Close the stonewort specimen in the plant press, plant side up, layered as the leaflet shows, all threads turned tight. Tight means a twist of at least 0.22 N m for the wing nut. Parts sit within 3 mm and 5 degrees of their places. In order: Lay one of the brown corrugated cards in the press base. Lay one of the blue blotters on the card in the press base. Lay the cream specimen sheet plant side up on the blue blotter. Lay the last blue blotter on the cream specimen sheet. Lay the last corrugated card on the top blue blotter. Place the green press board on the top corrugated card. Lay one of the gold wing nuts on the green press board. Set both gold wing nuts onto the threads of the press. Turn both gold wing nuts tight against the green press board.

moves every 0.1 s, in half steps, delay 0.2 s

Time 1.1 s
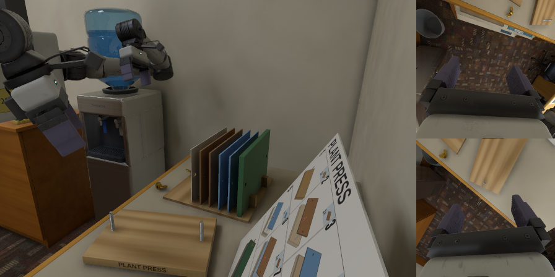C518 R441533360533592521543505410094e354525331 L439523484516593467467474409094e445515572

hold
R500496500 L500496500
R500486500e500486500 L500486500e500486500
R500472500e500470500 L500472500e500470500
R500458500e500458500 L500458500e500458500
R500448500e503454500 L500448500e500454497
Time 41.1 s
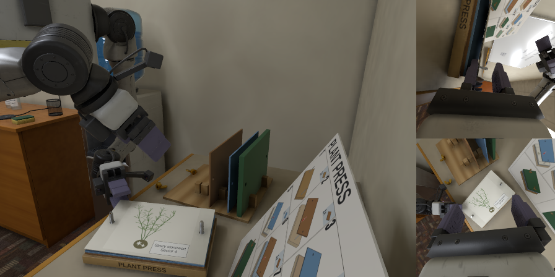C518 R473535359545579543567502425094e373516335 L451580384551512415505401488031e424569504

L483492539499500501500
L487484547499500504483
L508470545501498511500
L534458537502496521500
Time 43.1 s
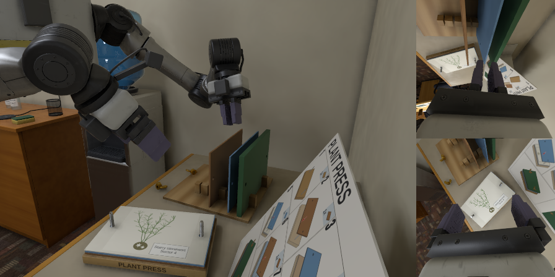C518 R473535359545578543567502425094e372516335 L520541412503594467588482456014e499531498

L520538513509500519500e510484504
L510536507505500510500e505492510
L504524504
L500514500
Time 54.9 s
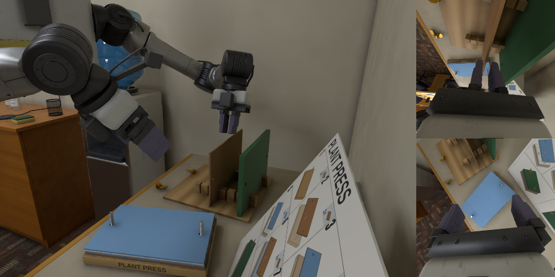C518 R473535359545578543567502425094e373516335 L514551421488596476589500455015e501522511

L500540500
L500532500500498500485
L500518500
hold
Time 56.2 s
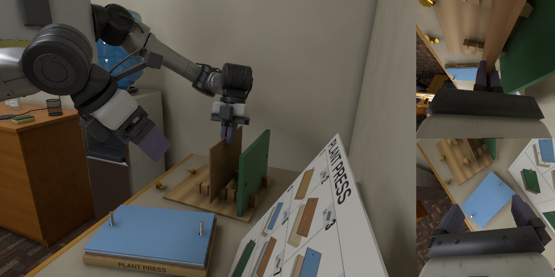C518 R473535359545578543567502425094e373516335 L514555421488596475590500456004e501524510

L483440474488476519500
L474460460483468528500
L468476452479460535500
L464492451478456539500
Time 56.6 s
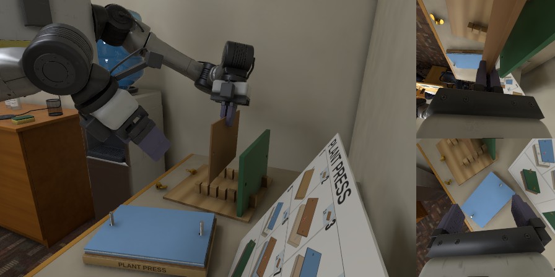C518 R473535359545578543567502426094e373516335 L511541417482593467594507467004e502523507

L462498452478454539500
L461504454478456542500
L460506455478456545500
L460512455478458545500
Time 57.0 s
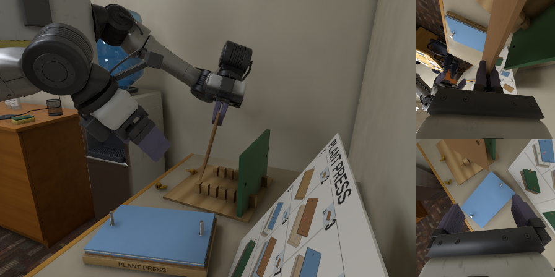C518 R473535359545579543567502426094e373516335 L504539407472580446595530495004e496532505

L457514455477458544500
L456518457475458542500
L456522457474458544500
L457528455474460544500e405576486
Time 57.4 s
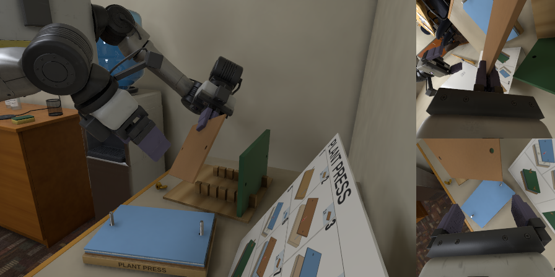C518 R473535359545579543567502426094e373516335 L495542398469559426579560515004e485545505

L460532455474460544500
L461538456474458541500
L464544459475456542500
L466554463478456542500
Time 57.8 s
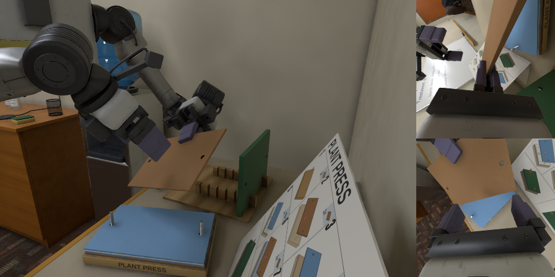C518 R473535359545579543567502426094e373516335 L486548388479535409550584521004e463560501

L467564465479456541500
L470572470483462536500
L475574477487470529500
L484564485494480519500
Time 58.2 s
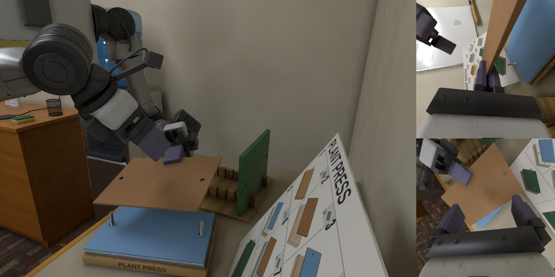C518 R473535359545579543567502426094e373516335 L479560381501517401517597517004e437569495

L491552492498488511500
L497532494
L499518499
L500506500
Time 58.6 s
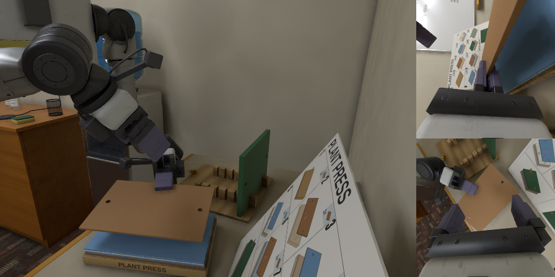C518 R473535359545579543567502426094e373516335 L476572378513513402502599514004e428570493

hold
hold
L503500503
L506502505501500499500
L504504504
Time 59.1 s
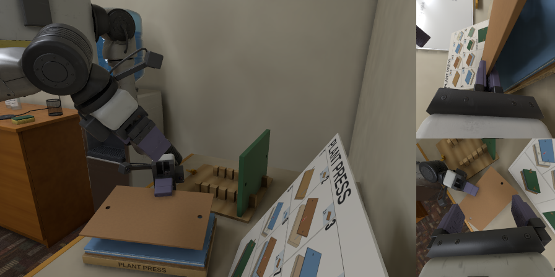C518 R473535359545579543567502426094e373516335 L476574378512513402502599514004e429570494

L501508501
L500514500
L500518500
L500518500
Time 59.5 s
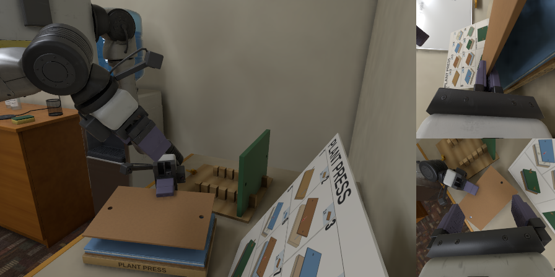C518 R473535359545579543567502425094e373516335 L477575379513514402503599514004e430570494

L500518500e503500500
L500516500e503500500
L500516500e504498501
L500510500e504498501
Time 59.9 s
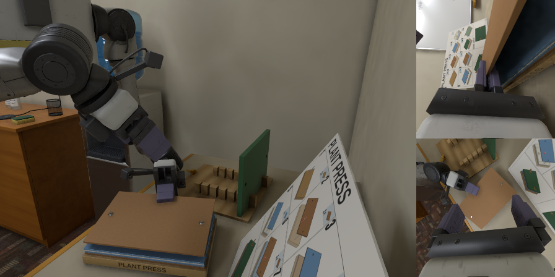C518 R473535359545579543567502425094e373516335 L477579379513514402503599514004e431570495

Le503500500
hold
hold
L500500500500500500511
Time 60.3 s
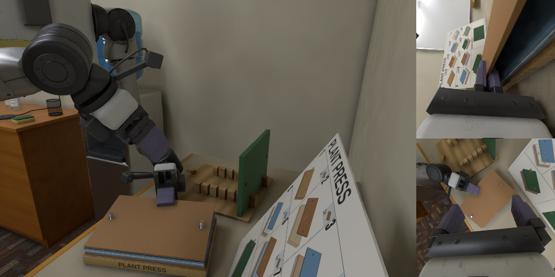C518 R473535359545579543567502425094e373516335 L477581379513514402503599514004e432570495

hold
hold
hold
hold
hold
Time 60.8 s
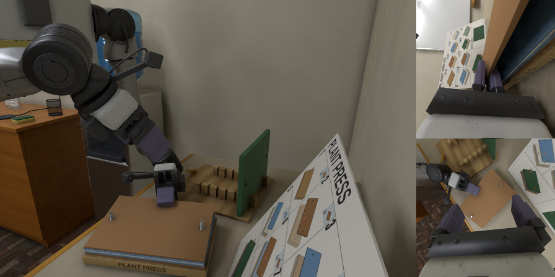C518 R473535359545579543567502426094e373516335 L477581379513514402503599515015e432570495

L501500501
L503498514
L506496529
L509490546501504496500
L511482553502508491512
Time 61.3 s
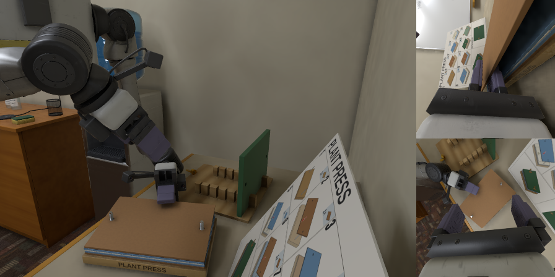C518 R473535359545579543567502425094e373516335 L478580382513514402503599514015e432569498

L518470549505514483500
L524460539509522473500
L532452527514530464500
L538450521518536457500
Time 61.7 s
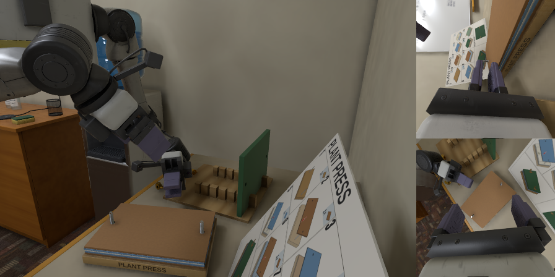C518 R473535359545579543567502426094e373516335 L481575391505517402516597517015e440566508

L542452516521540454500
L545454516522542455500e612450508
L549454518523542456500
L555452520525542458500
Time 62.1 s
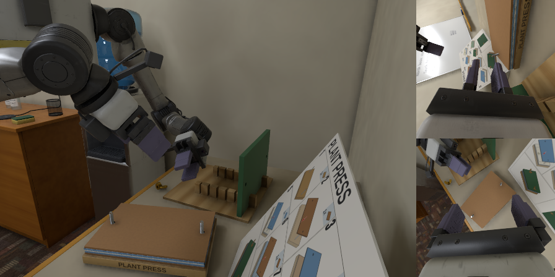C518 R473535359545578543567502425094e372516335 L489564395485532406550584521027e463557513

L558450523526542459500
L559448524526542459500
L560448523526542459500
L562452524526542459500
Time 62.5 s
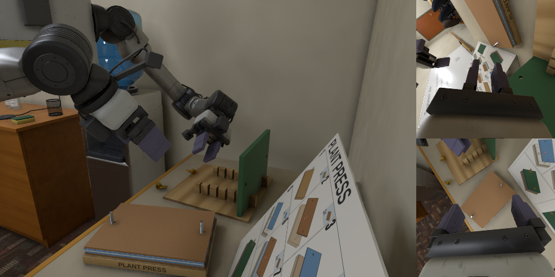C518 R473535359545578543567502425094e372516335 L501554400472554421578561514027e485543511

L562456524525544458500
L560462523525544458500
L559468521525544458500
L559476521524542459500
